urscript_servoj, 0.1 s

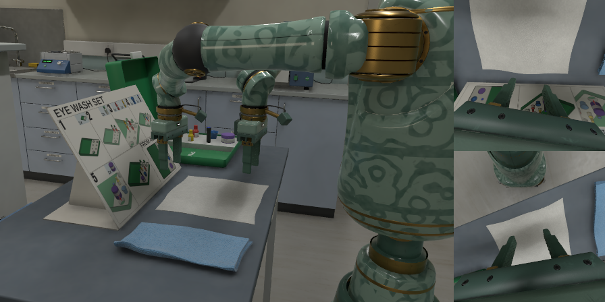R joints 97 -3 -109 94 -115 84 -119, 365 75 929, 0 0 -100, -21 98 0, 56. L joints 94 18 -112 63 123 -82 77, 575 142 910, -1 1 -100, -15 99 1, 55. Torso joints 358. Base. Camera -67 890 1249, 50 -81 -30, -84 -54 3
servoj([1.6858, -0.0487, -1.9015, 1.6431, -2.0100, 1.4677, -2.0806]) # right
rq_move(126) # right
servoj([1.6467, 0.3075, -1.9595, 1.1082, 2.1420, -1.4345, 1.3411]) # left
rq_move(127) # left
set_torso([0.358])
set_base([0.000, 0.000, 0.0000])

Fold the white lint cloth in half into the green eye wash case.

servoj([1.6616, -0.0447, -1.9219, 1.6363, -2.0247, 1.4437, -2.0827]) # right
servoj([1.6307, 0.2990, -1.9683, 1.1130, 2.1242, -1.4118, 1.3755]) # left
set_base([0.000, 0.000, -0.0003])
